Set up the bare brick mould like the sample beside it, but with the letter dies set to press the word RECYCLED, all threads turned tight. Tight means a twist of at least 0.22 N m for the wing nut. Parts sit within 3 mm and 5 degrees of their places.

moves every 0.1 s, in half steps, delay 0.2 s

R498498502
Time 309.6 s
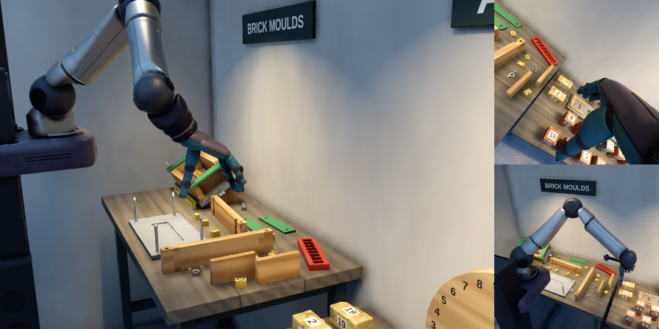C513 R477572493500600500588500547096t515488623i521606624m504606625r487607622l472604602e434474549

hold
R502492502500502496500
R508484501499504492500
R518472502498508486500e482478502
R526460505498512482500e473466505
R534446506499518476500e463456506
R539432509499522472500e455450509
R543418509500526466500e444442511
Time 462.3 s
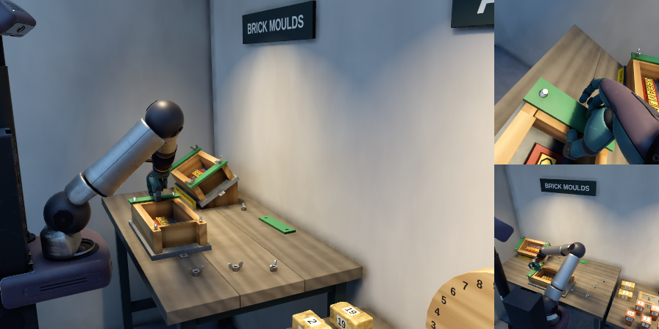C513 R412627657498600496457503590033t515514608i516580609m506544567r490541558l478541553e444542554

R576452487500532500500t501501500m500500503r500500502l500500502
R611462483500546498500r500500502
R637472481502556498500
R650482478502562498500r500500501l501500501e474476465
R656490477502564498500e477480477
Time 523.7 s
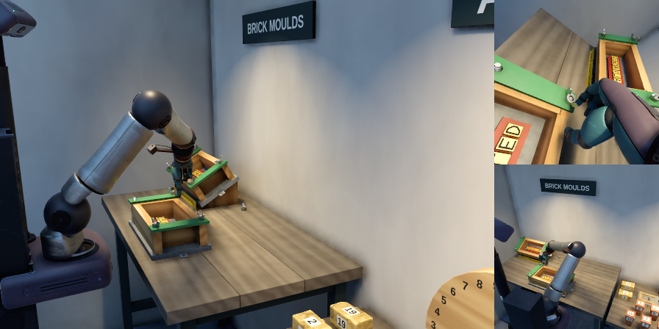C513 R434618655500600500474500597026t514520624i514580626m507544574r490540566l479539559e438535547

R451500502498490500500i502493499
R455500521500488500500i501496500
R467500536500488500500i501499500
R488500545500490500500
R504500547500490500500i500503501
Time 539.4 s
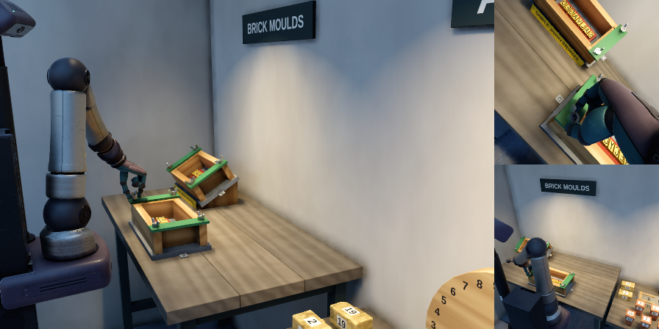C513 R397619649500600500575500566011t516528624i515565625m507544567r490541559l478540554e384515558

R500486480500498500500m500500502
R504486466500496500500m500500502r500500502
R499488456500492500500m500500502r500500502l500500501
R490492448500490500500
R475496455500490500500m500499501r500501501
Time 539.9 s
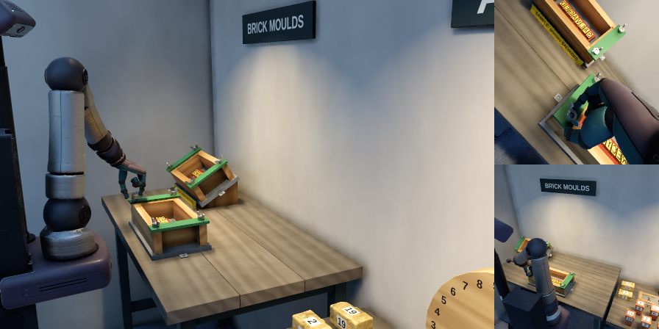C513 R397618647500600500575500566023t515521624i515573625m506544572r490539564l479539558e383514555

R464498465500490500500m500499501
R458500485500490500500
R455500503500490500500
R459500519500490500500
R470500535500490500500i500496500
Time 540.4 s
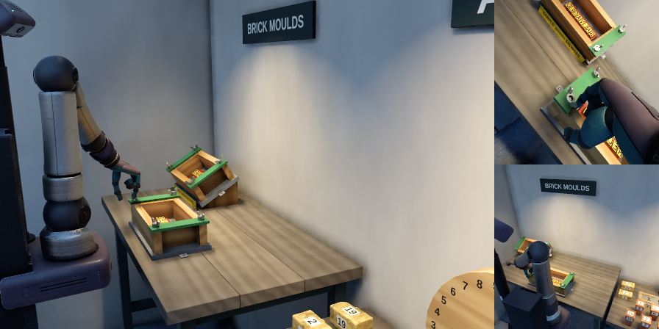C513 R392617640500600500570500571024t515520624i515576626m506543574r490540566l478540559e380513546

R487500543500490500500
R506500547500490500500i501497500
R525500539500490500500
R541500527500490500500i500502500
R549500508500490500500
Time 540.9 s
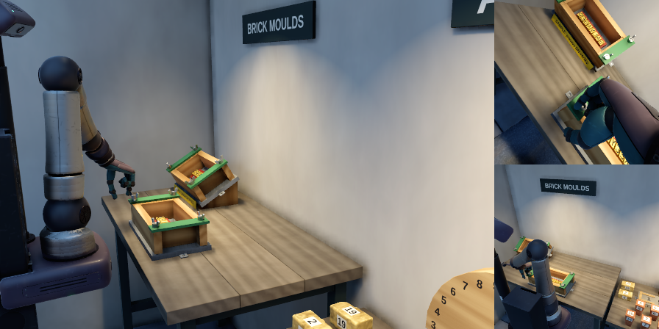C513 R387617646500600500565500576021t515520624i515570625m506543574r490540566l478540559e382514552

R552500488502490500500i500505500
R544498471502490500500
R531498458500490500500i499505500
R516500450500490500500i499504500
R498500449500490500500i499502500
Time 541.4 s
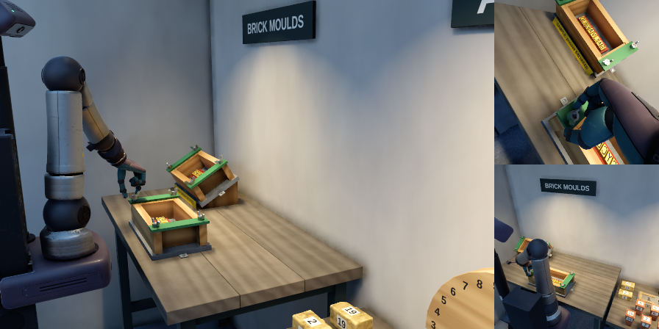C513 R396617648500600500560500580022t515520624i516572625m506543574r490540566l478540559e383514552

R479500455500492500500i499499500
R464500467500492500500i499497500
R456500484500490500500i499495500
R453500502500490500500i500493500
R459500521500490500500i501492500
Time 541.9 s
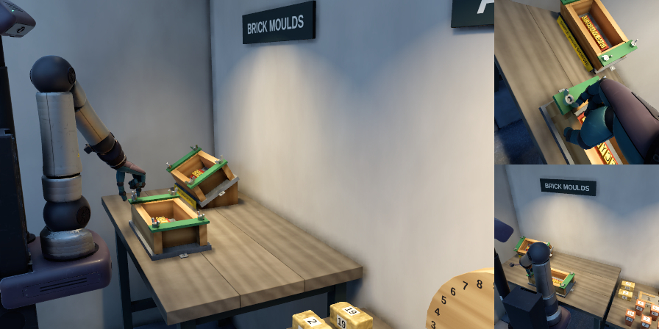C513 R395617639500600500554500584026t515520624i514579625m506543574r490540566l478540559e379513543

R469500537500490500500i502492499
R486500545500490500500i502493499
R506500547500488500500
R525500539500490502500i500501501
R543500525500490502500i500504501
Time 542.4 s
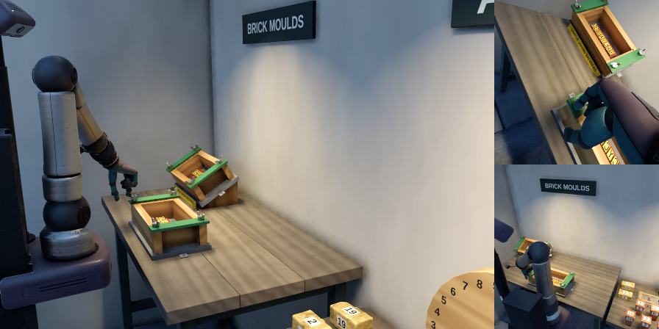C513 R388617643501600500549500587021t515520624i515569624m506543574r490540566l478540559e381513546

R549500508500490500500i500505501
R552500490502490500500i499506501
R544498473502490500500i499506501
R533498458500490500500i499506500
R516500450500490500500
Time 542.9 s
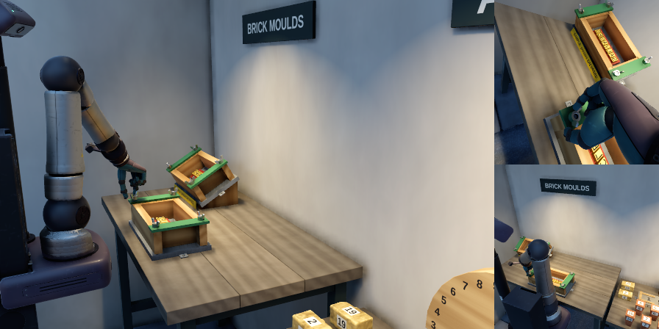C513 R395618648500600500542500591021t515520624i516569625m506543574r490540566l478540559e383514550

R496500449500492500500i499501500
R487500458500492500500i499498500
R487500472i499496500
Ri500494499
Ri501493499
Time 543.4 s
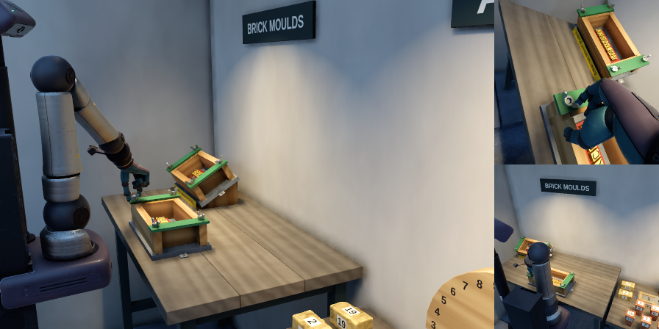C513 R398618640500600500536500593026t515520624i514579626m506543574r490540566l478540559e379513543

Ri501493499
Ri501493500
hold
R495498495i501494500
R479498493500496500500
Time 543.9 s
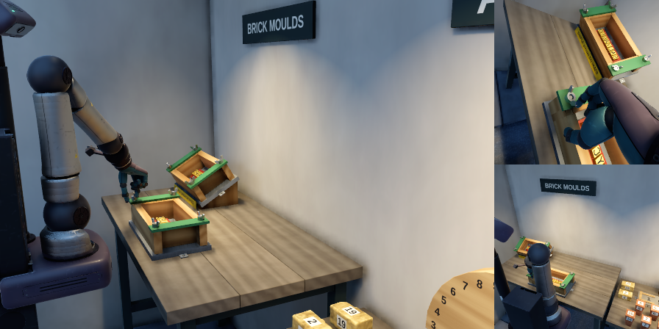C513 R397618639500600500535500594024t515520624i514575625m506543574r490540566l478540559e378513541

R464498496500494500500
R457500505500492500500i501496499
R459500519500490500500
R472500535500490500500
R487500543500488500500i500501500
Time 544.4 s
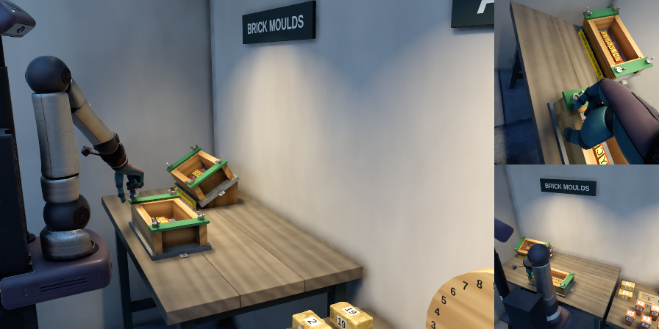C513 R393618638500600500533500594022t515520624i515571625m506543574r490540566l478540559e378513541

R507500545500490500500i500503501
R523500541502490500500i500504501
R539500529502490500500i500505501
R549500512502490500500i499506501
R551500492500490500500i499506501
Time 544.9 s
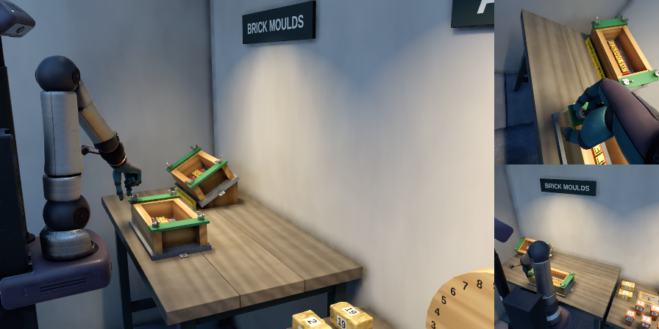C513 R391618646500600500526500597020t515520624i516568625m506543574r490540566l478540559e382513548

R547500476500490500500i499506500
R535500462500490500500i499504500
R518500452500490500500i499502500
R498500449500490500500i499499500
R482500453500490500500i499497499
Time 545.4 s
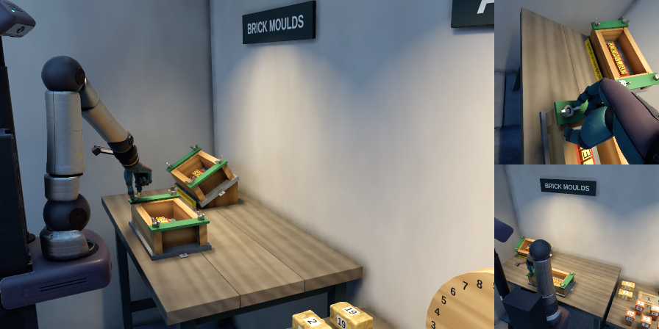C513 R400618645500600500519500598024t515520624i515577626m506543574r490540566l478540559e384513548

R466500466500490500500i499495499
R456500481500490500500i500493499
R454498500500490500500i501492500
R457500519500490500500i502492500
R470500535500490500500i502493500
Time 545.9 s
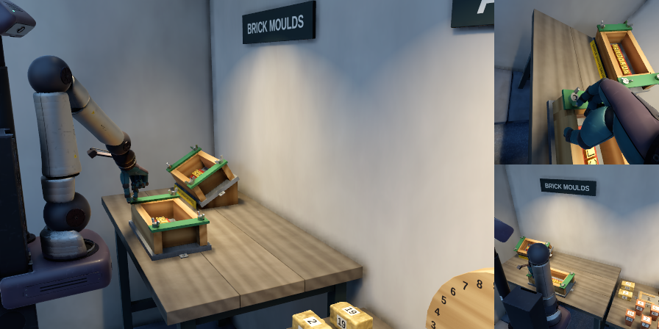C513 R397618638500600500513500599025t515520624i513578625m506543574r490540566l478540559e378513542

R485500544500490500500
R504500547500490500500i500501500
R523500541500490500500i500504500
R539500529500490500500i499505501
R549500514500490500500i499506501
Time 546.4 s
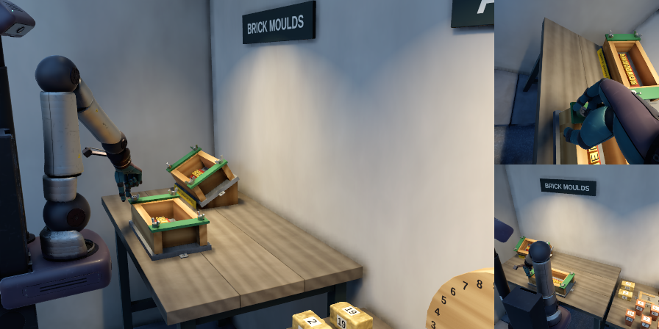C513 R391618644500600500506500600020t515520624i516567625m506543574r490540566l478540559e383513546

R551498494502490500500i499506501
R547498478502490500500i499506500
R535498460500490500500i499504500
R518500452500490500500
R498500449500490500500
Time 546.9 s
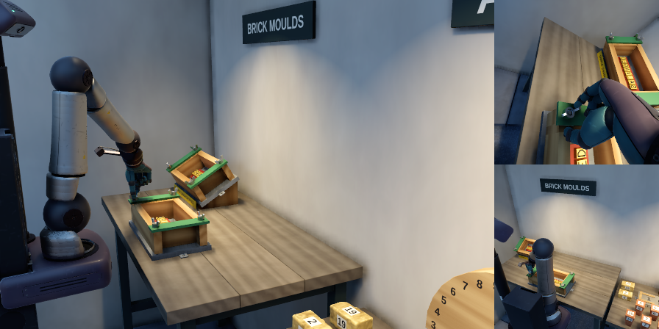C513 R400618647500600500498500600023t515520624i515575626m506543574r490540566l478540559e389514550

R481500455500492500500i500496500
R466500468500490500500i500494500
R456500483500498500500i501493500
R454502496500514500500i501492499
R455502507498530500500i502493499
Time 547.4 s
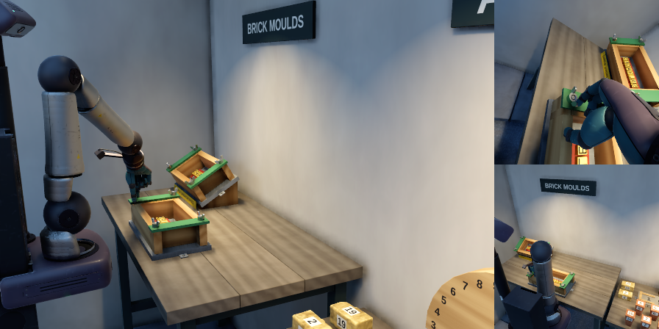C513 R400618639500600500492500600026t515520624i514579626m506543574r490540566l478540559e382513545

R462500512500536500500i502494499
R466500516500534500500
R472500519502532500500i501502501
R477500521502534502500i501505502
R481498522502536502500i501508502
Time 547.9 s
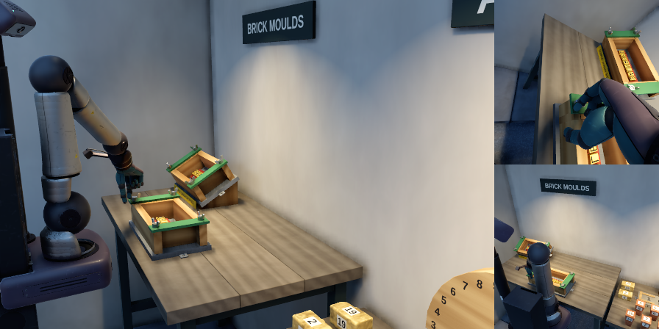C513 R393618639500600499509501600019t515520624i515566624m506543574r490540566l478540559e379513543

R483498524500538500500i500511502
R487498525500542500500i499513502
R493496521502544498500i499512501
R496496516i499504500
R497496508502518498500i499498499
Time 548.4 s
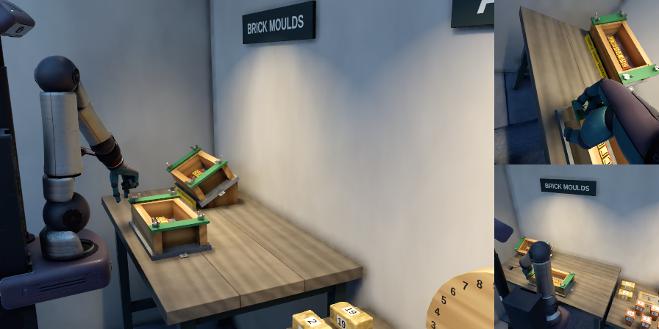C513 R388619643500600499533501594022t515520624i516573626m506543574r490540566l478540559e383513546

Ri499496500
Ri500497500
R500498498
hold
R509498505
